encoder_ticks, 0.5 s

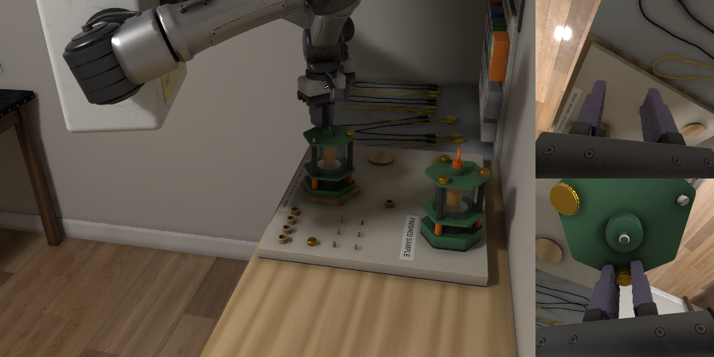R joints 108 -12 -123 97 108 -53 160, 382 134 186, -1 0 -100, -89 -46 1, 17. L joints 68 69 -85 117 76 -80 -34, 424 352 154, 0 0 -100, 99 12 0, 42. Torso joints 523. Base. Camera 339 -1117 728, -6 87 -48, 100 4 -6
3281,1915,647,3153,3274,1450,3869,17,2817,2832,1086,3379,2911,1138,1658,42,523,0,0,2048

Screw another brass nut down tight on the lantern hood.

3279,1917,648,3152,3271,1449,3858,32,2817,2832,1086,3379,2911,1138,1658,42,523,0,0,2048
